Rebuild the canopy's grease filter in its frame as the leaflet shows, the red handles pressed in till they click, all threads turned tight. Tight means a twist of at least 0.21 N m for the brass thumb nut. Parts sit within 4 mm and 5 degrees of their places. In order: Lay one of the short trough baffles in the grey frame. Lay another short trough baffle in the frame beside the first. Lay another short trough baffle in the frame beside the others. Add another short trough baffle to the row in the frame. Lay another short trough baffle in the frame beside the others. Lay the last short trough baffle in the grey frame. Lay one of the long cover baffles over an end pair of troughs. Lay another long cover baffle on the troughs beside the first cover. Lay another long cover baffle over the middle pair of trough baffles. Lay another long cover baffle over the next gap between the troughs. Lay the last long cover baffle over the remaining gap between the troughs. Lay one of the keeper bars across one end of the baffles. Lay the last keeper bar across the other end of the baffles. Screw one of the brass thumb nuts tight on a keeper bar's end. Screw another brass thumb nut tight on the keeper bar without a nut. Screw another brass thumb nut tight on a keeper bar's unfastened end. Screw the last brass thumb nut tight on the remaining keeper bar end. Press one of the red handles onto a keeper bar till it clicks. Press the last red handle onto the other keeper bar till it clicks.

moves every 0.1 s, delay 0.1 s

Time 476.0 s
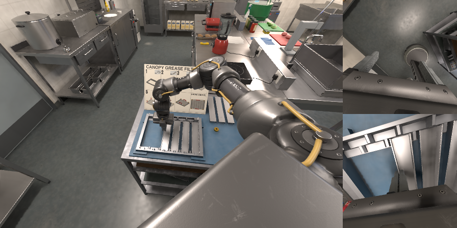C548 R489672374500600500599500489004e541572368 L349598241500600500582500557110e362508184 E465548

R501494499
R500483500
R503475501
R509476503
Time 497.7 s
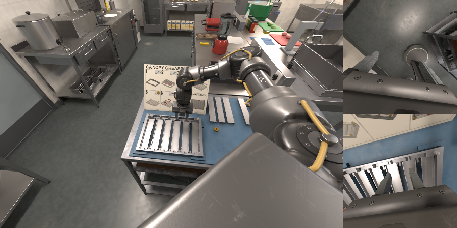C548 R515661386501600509599500489047e569562367 L349598241500600500582500557110e362508184 E465548

R556500513503500500500
R556500513503500499500e542495484
R556500514504500499500e539493483
R555500517504500500500
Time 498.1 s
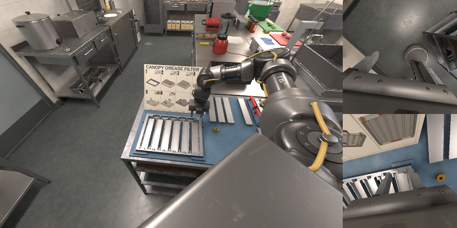C548 R541661392501599514599500489047e588561361 L349598241500600500582500557110e361508184 E465548

R554500519504500500500
R552500523504500499500
R550500527504500499500
R544500534503500500500
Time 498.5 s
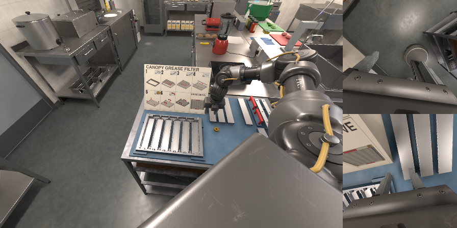C548 R561661399502598518599500489047e602560354 L349598241500600500582500557110e362508184 E465548

R537500541503500500500
R530500545503500499500
R523501542504500499500
R516504533
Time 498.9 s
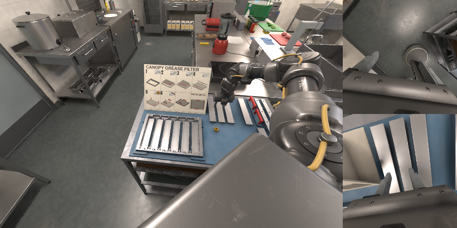C548 R580661416502597523599500490047e602561354 L349598241500600500582500557110e361508184 E465548

R509509520
R503509509
hold
hold
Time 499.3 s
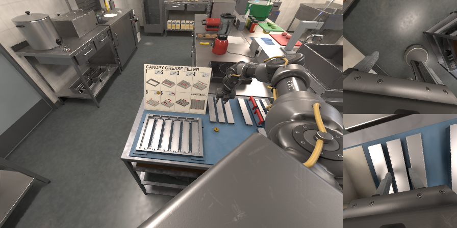C548 R585664425503597525599500490047e596564357 L349598241500600500582500557110e362508184 E465548

hold
R500500500
R500502500
R500509501
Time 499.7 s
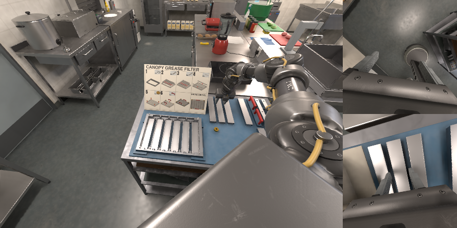C548 R585664426503597525599500489047e596564357 L349598241500600500582500557110e362508184 E465548

R499516501501501500500
R500519501
R500517501
R500510500
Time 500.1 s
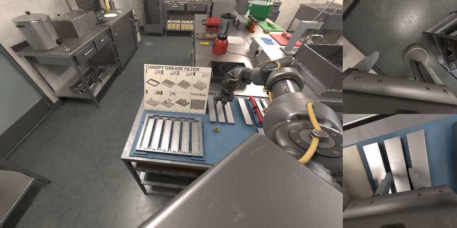C548 R585671426503597526599500489047e594568358 L349598241500600500582500557110e362508184 E465548

hold
hold
hold
hold
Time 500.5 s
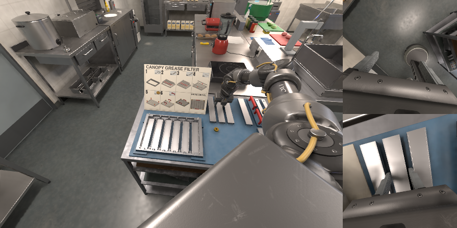C548 R585672426503596526599500489047e593569358 L349598241500600500582500557110e362508184 E465548

R500500500500500500460
R500500500500500500460
R500500500500500500460
R500500500500500500490
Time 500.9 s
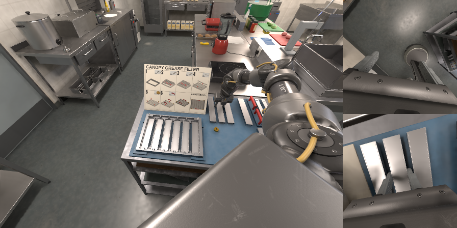C548 R585672426503596526599500489039e593569358 L349598241500600500582500557110e362508184 E465548

R500493500500500500490
R500482500500500500490e506486499
R500471500
R500466499
R498468493
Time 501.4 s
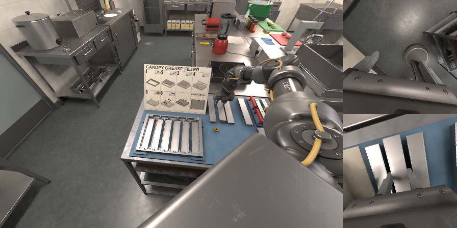C548 R585666426503596527599500489039e595565357 L349598241500600500582500557110e361508184 E465548

R495475484
R491484473
R488492461
R485496452500500500500
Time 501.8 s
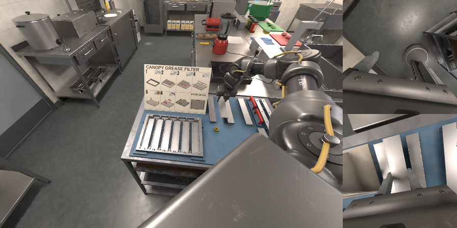C548 R583656420503596527599500489039e603559353 L349599241500600500582500557110e362508184 E465548

R483498448
R481500448500500500500
R479501448500500500500
R474500451
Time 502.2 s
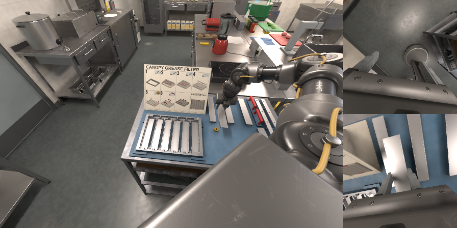C548 R576655400504596528599500488039e613558345 L349598241500600500582500557110e361508184 E465548

R469500455500500500500
R463500461e485498515
R457501467500499500500
R451500476
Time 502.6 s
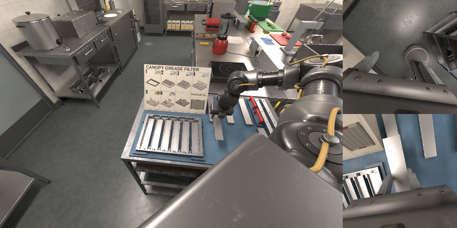C548 R564655382504596528599500488039e612558346 L349598241500600500582500557110e361508184 E465548

R447500483500500500500
R446500489
R448501491501500500500
R456505492
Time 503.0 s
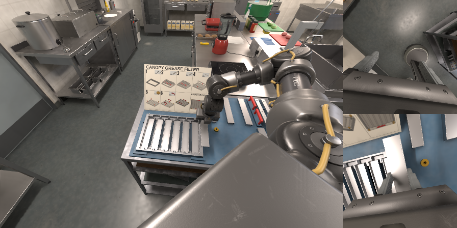C548 R543655374503596529599500489039e594559358 L349599241500600500582500557110e362508184 E465548

R467510494e460506515
R481515496e474507508
R492517498
R499513500
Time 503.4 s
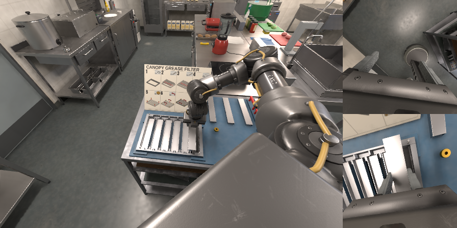C548 R529659371503595530599500489039e577562365 L349599241500600500582500557110e362508184 E465548

R501506500
hold
hold
hold
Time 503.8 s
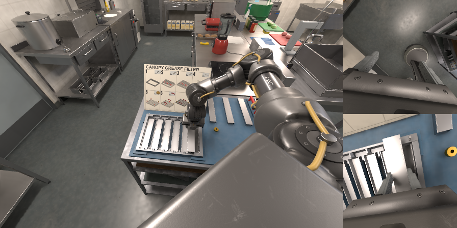C548 R528662371503595530599500489039e576564365 L349598241500600500582500557110e361508184 E465548

hold
R500506500
R500511500
R500511499
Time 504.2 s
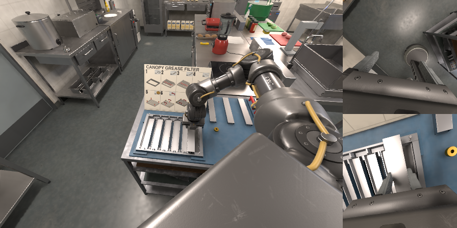C548 R528663371503595530599500489039e576564365 L349598241500600500582500557110e362508184 E465548

R500507498
R500505498499500500500
R500506499497500500500
R500507500497500501500
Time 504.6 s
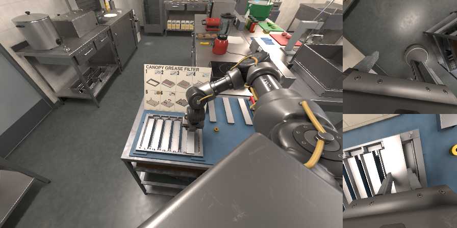C548 R528667371503595529599500489039e576567365 L349598241500600500582500557110e362508184 E465548

R501508501498500501500
R501505500499500500500
hold
hold
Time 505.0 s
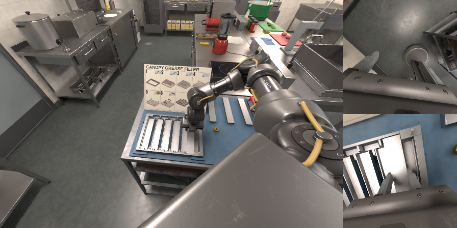C548 R528669371503596526599500489039e576568365 L349598241500600500582500557110e361508184 E465548

R500501500500500500510
R500501500500500500507
hold
hold
R500498500
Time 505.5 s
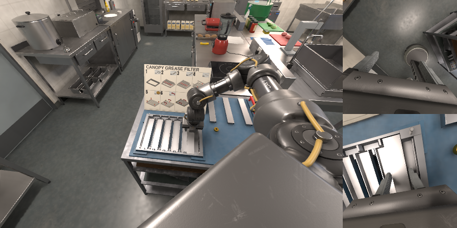C548 R528670371503596526599500489046e576568365 L349598241500600500582500557110e362508184 E465548

R500489500
R502480501
R508479506
R517484513
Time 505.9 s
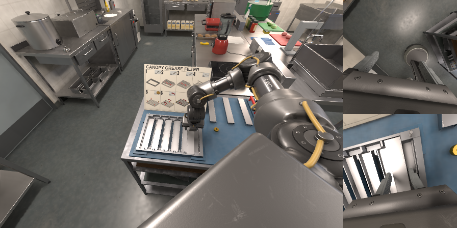C548 R529666371503596527599500489046e577566365 L349598241500600500582500557110e362508184 E465548

R530491523
R539496530e539490485
R545499534
R547500535
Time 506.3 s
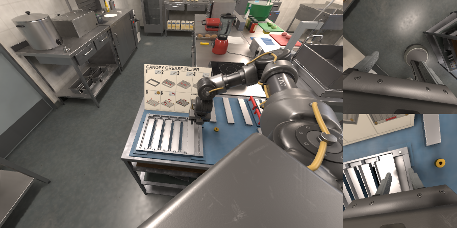C548 R539661379503596526599500489046e590562361 L349599241500600500582500557110e362508184 E465548

R547500535
R546499535500500500500
R546499536
R547500536
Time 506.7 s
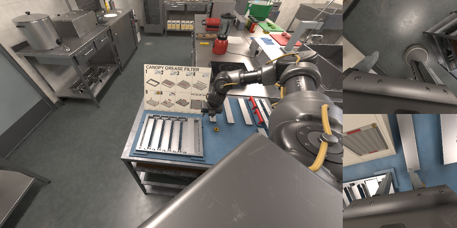C548 R556661392503596526599500489046e602560353 L349599241500600500582500557110e361508184 E465548

R547500535500500500500
R547500535e504498498
R546499536
R545499536
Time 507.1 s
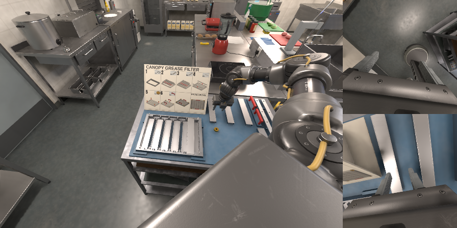C548 R578661408503597525599500489046e607560350 L349598241500600500582500557110e361508184 E465548

R542501532
R535503527
R524507518
R513510510
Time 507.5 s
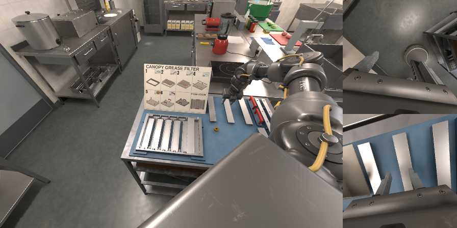C548 R595661422503597525599500489046e604561352 L349598241500600500582500557110e362508184 E465548

R505508504
R501503501
hold
hold
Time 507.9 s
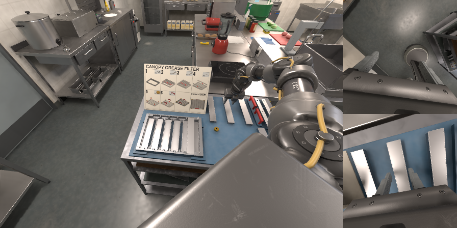C548 R598664424503597526599500489046e601563354 L349598241500600500582500557110e362508184 E465548

hold
R500508500
R500516499
R500520499
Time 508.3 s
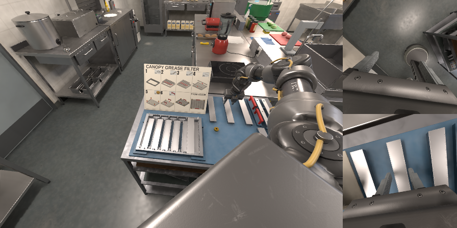C548 R598666425503597526599500489046e601564354 L349598241500600500582500557110e362508184 E465548

R500518500
R500511500
hold
hold
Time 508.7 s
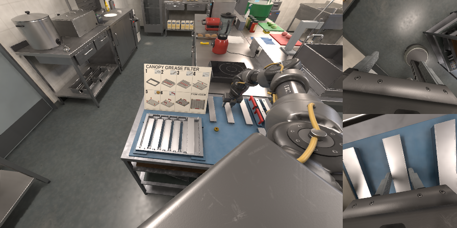C548 R598672424503597526599500489046e598568355 L349598241500600500582500557110e362508184 E465548

hold
hold
R500500500500500500460
R500500500500500500460
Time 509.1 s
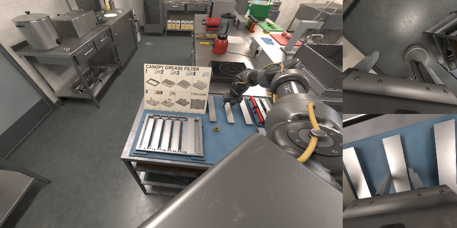C548 R598672424503597526599500489046e598568355 L349598241500600500582500557110e362508184 E465548

R500500500500500500460
hold
R500498500
R500487500
R500475499
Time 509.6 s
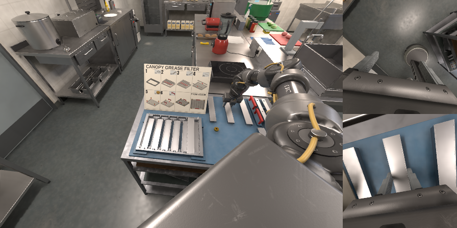C548 R598671424503597526599500489039e598568355 L349598241500600500582500557110e362508184 E465548

R498470495
R494473490
R486481479
R479488467
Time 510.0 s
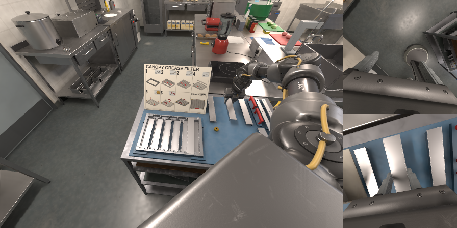C548 R597660422503596526599500489039e604562352 L349598241500600500582500557110e362508184 E465548

R473495457500500500500e524490481
R470498452
R468500451
R466500451500500500500
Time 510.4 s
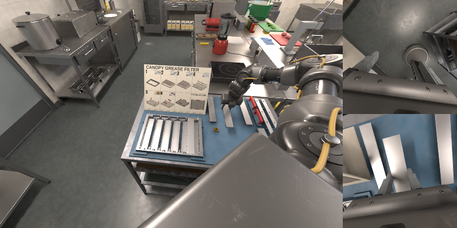C548 R587659407503596527599500489039e613559345 L349599241500600500582500557110e361508184 E465548

R463500454
R460500458
R455500464500500501500
R451500469e474501522
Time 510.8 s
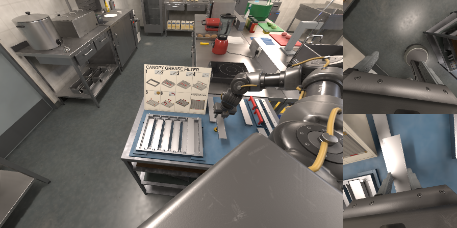C548 R570659386503596528599500489039e615559343 L349599241500600500582500557110e361508184 E465548

R448501474500499500500
R446500481
R444500486500500500500
R442499491
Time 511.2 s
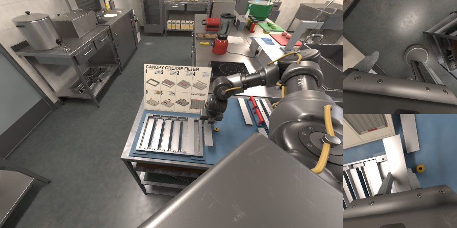C548 R549658376503596528599500489039e602559354 L349598241500600500582500557110e362508184 E465548

R442500493
R443500494501500499500e433502524
R449501495e440501518
R456502496e450504511
